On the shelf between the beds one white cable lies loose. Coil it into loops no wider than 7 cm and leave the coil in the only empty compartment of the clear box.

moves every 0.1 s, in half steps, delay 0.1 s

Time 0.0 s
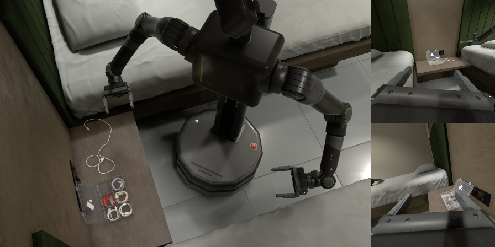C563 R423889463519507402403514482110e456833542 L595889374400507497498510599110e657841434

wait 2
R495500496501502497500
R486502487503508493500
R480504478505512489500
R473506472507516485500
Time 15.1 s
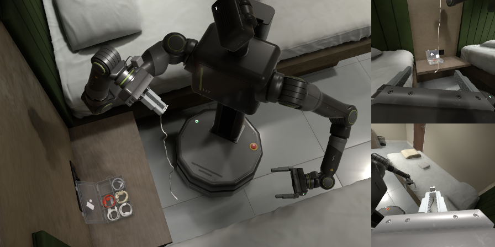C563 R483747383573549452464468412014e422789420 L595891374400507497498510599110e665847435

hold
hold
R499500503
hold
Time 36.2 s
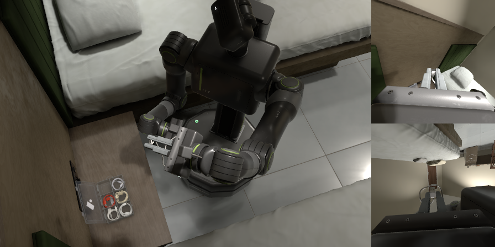C563 R512843402596508472529488595014e482881469 L474724343416534542534472590010e551765351

R483390465562492474500 L483606461506496498500
R487386470556490476500 L486608466506498498500
R487382475552488476500 L488610472505498497500
R488380479550486478500 L489612476507498495500
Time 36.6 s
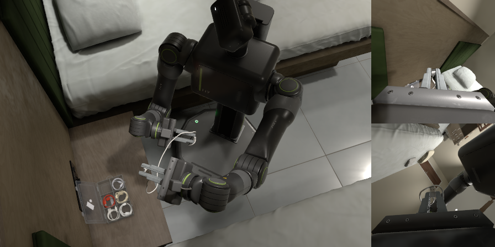C563 R508819395598501481516443580014e465872449 L469748334416533542532467589010e550785348

R491378484548486479500 L492614481506498498500
R494380487544486479500 L494612487506498498500
R497396492534488479500 L497594492
R499420496525492483500 L501572497503500498500
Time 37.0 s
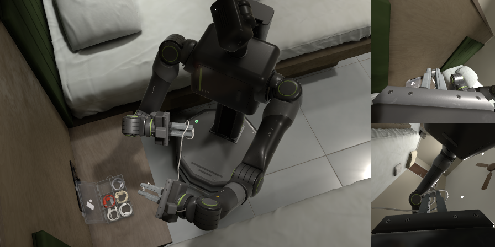C563 R506793391599491490498418557014e453859433 L467773329416533542530462588010e551803348

R501456502515496490500 L502538503
L502510503
R501498502
hold
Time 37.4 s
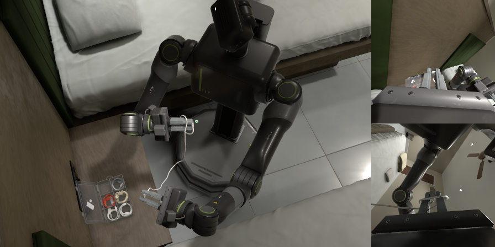C563 R506785391599486492491413549014e452857430 L466780329416533543529461587010e551807349

hold
hold
R503498501 L505498504
R504498499 L507498503
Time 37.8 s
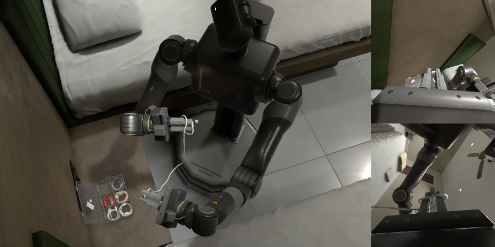C563 R505785391599486492491413549014e452857430 L466780329416533543529461587010e551807349

R504500499
hold
hold
hold
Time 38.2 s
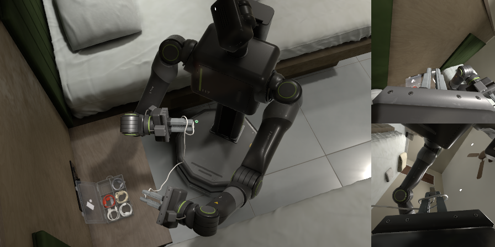C563 R506785391599486492491413549014e453857430 L467780329416533543529461587010e552807349

hold
hold
hold
hold
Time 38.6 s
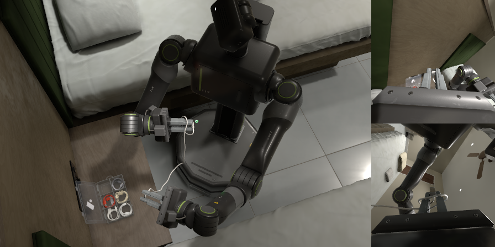C563 R506785391599486492491413549014e453857430 L467780329416533543529461587010e552807349

hold
R501466502507500495500 L502528503501498502500
R501430502514498488500 L502562503503496501500
R502402503516500484500 L505592504506496498500
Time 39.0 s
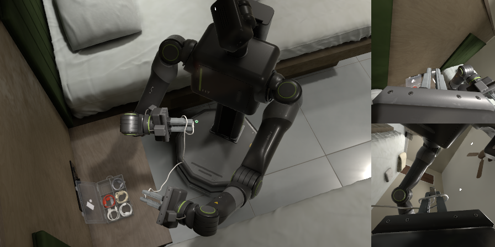C563 R506780391598483492489412546014e450853427 L467785329415532542528461587010e552813350

R503386505516504481500 L506608508506498498500
R507378510513508484500 L507616514507498500500
R507378514508512487500 L510616518509498499500
R510380518505514489500 L512614521512498499500
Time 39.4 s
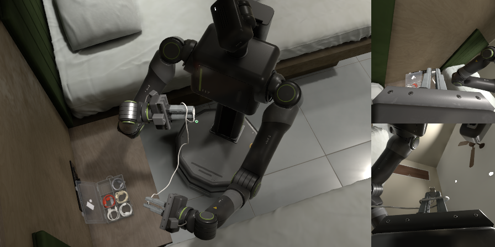C563 R506756392595474486480409537014e441836418 L468809331415531542526456586010e556833357

R511382519502514492500 L513612525514496500500
R514386520499514496500 L515608529521496505500
R515390521497514499500 L519604531532496512500
R514404520496512501500 L519592535551496521500
